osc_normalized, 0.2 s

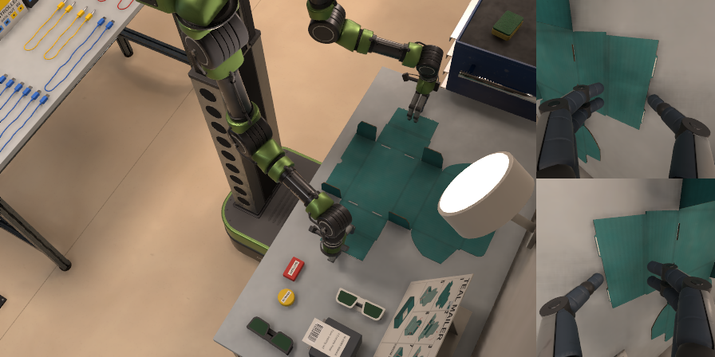R 437 -277 38, 0 47 -88, 1 88 47, 60, tips 0 -40 145, 12 38 147, -12 38 147. L 439 265 39, 0 -48 -88, 0 88 -48, 60, tips 0 40 146, 12 -38 147, -12 -38 147. Base. Camera 821 -954 1832, -34 37 -86, 85 51 -12

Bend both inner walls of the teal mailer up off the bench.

[-0.001, 0.000, -0.020, 0.000, 0.000, 0.000, 0.05, 0.000, 0.000, 0.000, 0.000, 0.000, 0.000, 0.000, 0.000, 0.000, -0.003, -0.002, -0.023, 0.008, -0.003, -0.001, 0.03, 0.000, 0.000, 0.000, 0.000, 0.000, 0.000, 0.000, 0.000, 0.000, 0.000, 0.000, 0.000]
